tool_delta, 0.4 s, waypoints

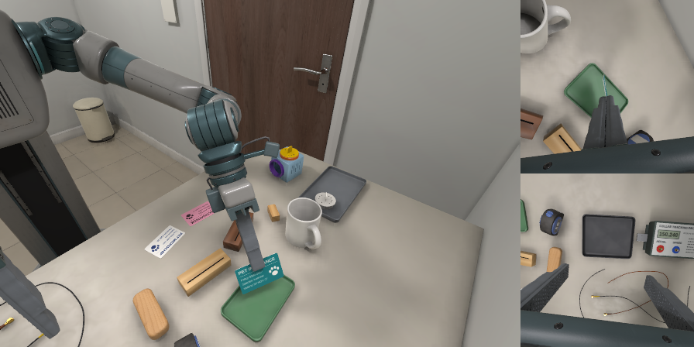R -275 300 76, 0 100 0, -70 0 -72, 128. L -3 423 286, 28 89 -37, 27 -44 -86, 0. Camera 522, 1 60 80, 100 -1 0

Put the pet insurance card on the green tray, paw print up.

R500500500500500500500 L497510521497511459501
